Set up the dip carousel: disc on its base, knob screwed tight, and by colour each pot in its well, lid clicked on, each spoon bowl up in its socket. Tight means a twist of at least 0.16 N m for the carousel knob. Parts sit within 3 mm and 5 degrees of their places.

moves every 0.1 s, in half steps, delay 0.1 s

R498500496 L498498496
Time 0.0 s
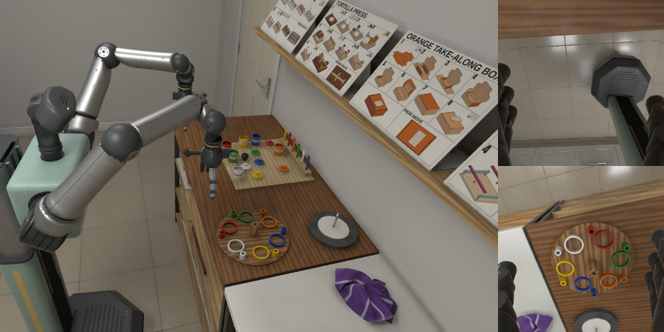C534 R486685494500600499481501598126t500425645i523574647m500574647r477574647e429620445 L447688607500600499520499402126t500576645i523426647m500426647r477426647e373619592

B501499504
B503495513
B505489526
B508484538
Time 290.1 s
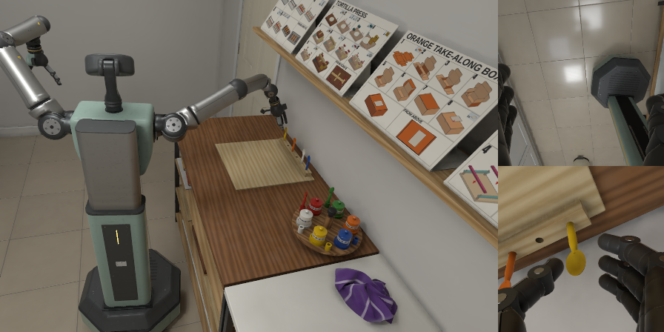C534 R575734702543590508506488599034t500474645i523525646m500525646r477525646e503657634 L263688664500600500599500515126t500576645i523426647m500426647r477426647e273619590

hold
R504508496
R509520493
R515532491
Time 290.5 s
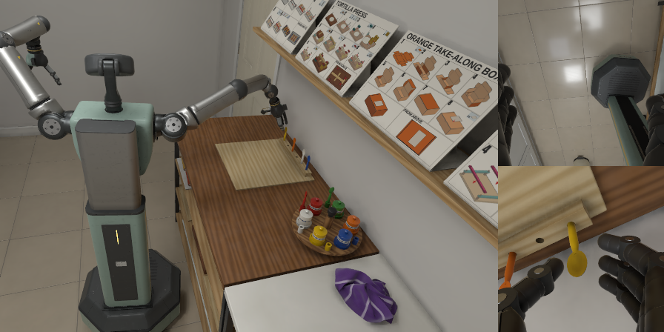C534 R576736702543590508506488599034t500474645i523525646m500525646r477525646e504658634 L262688664501600500599499515126t500576645i523426647m500426647r477426647e273619590

R519540492t500502499i500499500m500499500r500499500
R520542494t500506499i500496500m500496500r500496500
R516536497t500505500i500496500r500496500
R512526495t500504500i500496500m500496500r500496500
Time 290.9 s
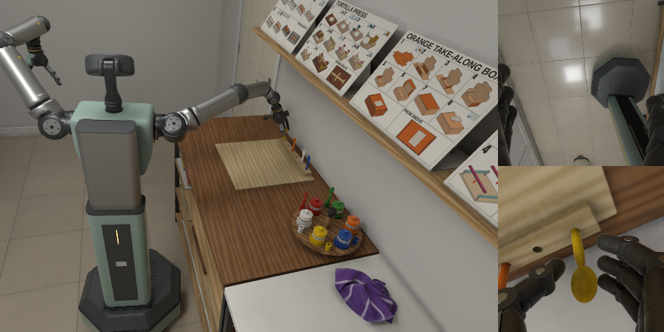C534 R580745701543590508506488599029t500476645i523523646m500523646r477523646e505663635 L263688664500600500599500515126t500576645i523426647m500426647r477426647e273619590

R508514495500500500500t500504500i500496500m500496500r500496500
R502506496t500505500i500496500m500496500r500496500
Ri500496500m500496500r500496500
Rt500504500i500496500m500496500r500496500
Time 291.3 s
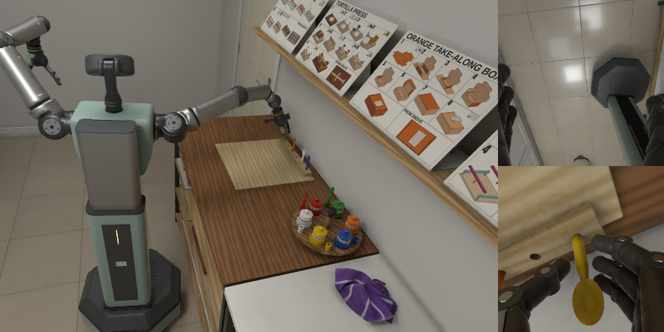C534 R582748701543590508506488599019t500481645i523518646m500518646r477518646e505666636 L262688664501600500599499515126t500576645i523426647m500426647r477426647e273619590

Rt500504500i500496500m500496500r500496500
Rt500504500i500496500m500496500r500496500
Rt500504500i500496500m500496500r500496500
Rt500504500i500496500m500496500r500495500
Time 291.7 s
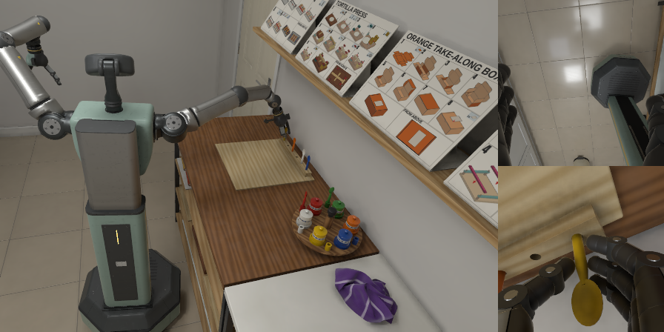C534 R582748701543590508506488599011t500485645i523514646m500514646r477514646e505666636 L262688664501600500599499515126t500576645i523426647m500426647r477426647e273619590

Rt500499500i500496500m500501500r500495500
Rt500499500i500495500r500495500
Ri500495500r500495500
Ri500495500r500495500
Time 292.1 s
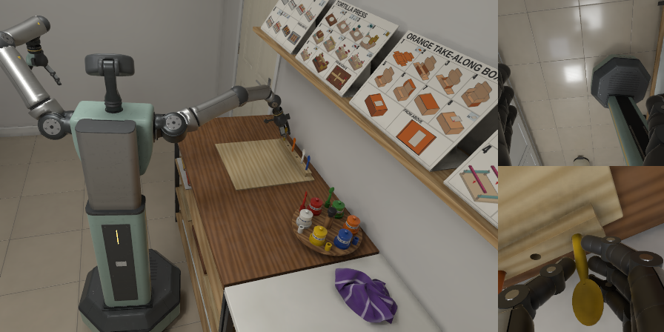C534 R582748701543590508506488599011t500485645i523509646m500515647r477508647e505666636 L262688664500600500599499515126t500576645i523426647m500426647r477426647e273619590

Rt500503499i500500499m500498500r500500499
Rt500506498i500499499m500496499r500499499
Rt500503500i500498500m500497500r500499500
Rt500501499i500500501m500499499r500500501
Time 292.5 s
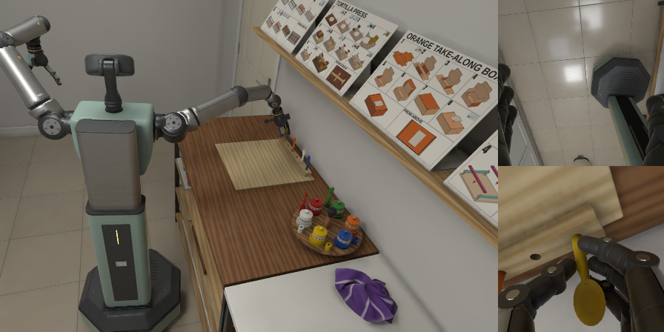C534 R582748701543590508506488599009t500487644i523506646m500514647r477505646e505666636 L262688664500600500599499515126t500576645i523426647m500426647r477426647e273619590

Rt500503499i500499500m500497499r500499500
Rt500507497i500498499m500495498r500497499
Rr500497498
Ri500497499m500494498r500497499
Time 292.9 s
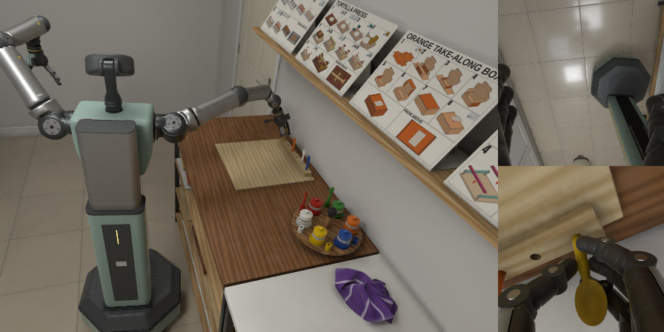C534 R582748701543590508506488599008t500489644i523504646m500514647r477504646e505666636 L262688664500600500599499515126t500576645i523426647m500426647r477426647e273619590

Rm500493498
hold
R498494498
R498478498
R498458496
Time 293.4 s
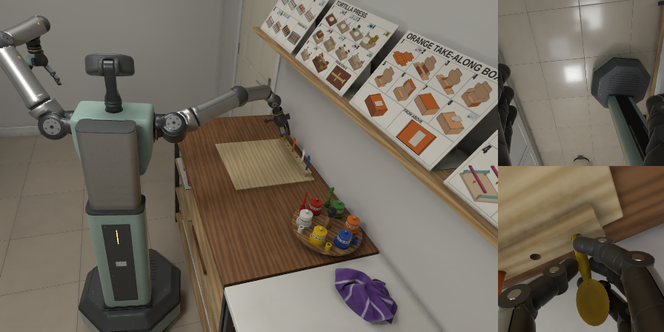C534 R582748701543590508506488599008t500489644i523502645m500515647r477502645e505666636 L262688664500600500599499515126t500576645i523426647m500426647r477426647e273619590

R496434496
R494414497
R492400497
R489400493
